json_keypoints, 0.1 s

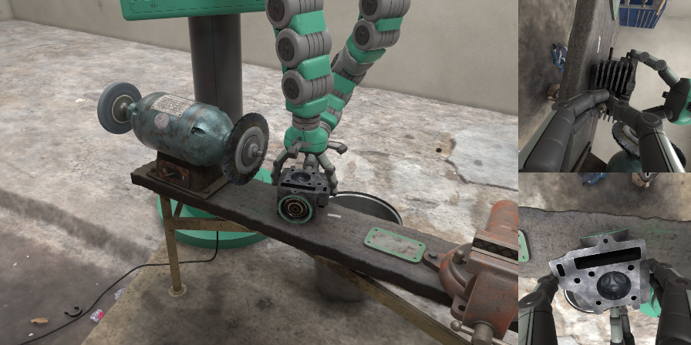R 651 48 511, 2 2 -100, -67 -75 -2, 121, tips 0 -70 146, 12 66 147, -12 69 146. L 575 94 482, 80 -54 -26, 27 -5 96, 0, tips 0 9 145, 12 -2 143, -12 -9 147. Camera 1404 -304 1059, -81 26 -53, 31 95 0
{"right": {"points": [649.5, 45.7, 631.4, 698.5, 100.3, 513.0, 604.4, -4.9, 509.7], "thumb": [0.0, -70.4, 146.2], "index": [11.5, 66.3, 147.3], "middle": [-11.5, 69.5, 146.5]}, "left": {"points": [478.7, 158.8, 512.4, 577.9, 93.9, 491.2, 572.4, 94.9, 472.0], "thumb": [0.0, 8.7, 144.7], "index": [11.5, -2.0, 143.4], "middle": [-11.5, -8.7, 146.9]}}

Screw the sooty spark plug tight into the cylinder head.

{"right": {"points": [648.6, 45.0, 632.5, 693.1, 94.5, 514.3, 609.0, 0.2, 510.7], "thumb": [0.0, -42.9, 151.1], "index": [11.5, 43.9, 150.5], "middle": [-11.5, 47.0, 150.6]}, "left": {"points": [478.5, 157.7, 514.8, 575.6, 90.0, 493.0, 574.7, 97.6, 474.5], "thumb": [0.0, 1.4, 141.2], "index": [11.5, -0.9, 143.4], "middle": [-11.5, 0.2, 144.0]}}
